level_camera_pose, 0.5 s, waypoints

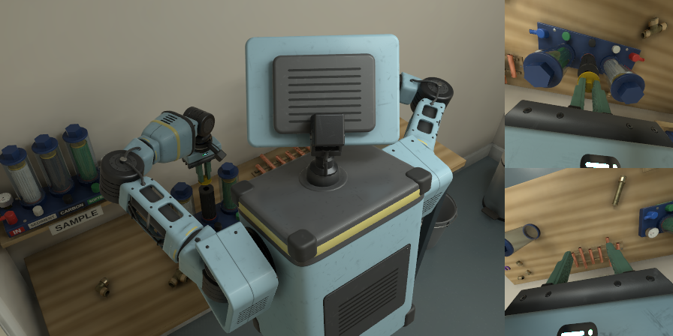R 203 918 1209, -1 100 -1, -85 -1 -53, 62. L -169 971 1050, -1 100 0, -84 -1 -54, 14. Base. Camera 1190, -1 67 75, 100 2 0
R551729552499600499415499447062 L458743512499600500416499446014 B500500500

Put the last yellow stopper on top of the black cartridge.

R551730552 L458745513499600499415498447000
